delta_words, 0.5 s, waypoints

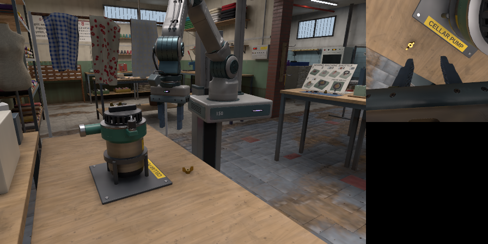R -39 195 680, 0 100 1, -93 -1 36, 48. Base. Camera 355, 0 27 96, 100 1 0

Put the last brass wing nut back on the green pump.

R right 53 down 113 near 13 ccw 34 B500500500
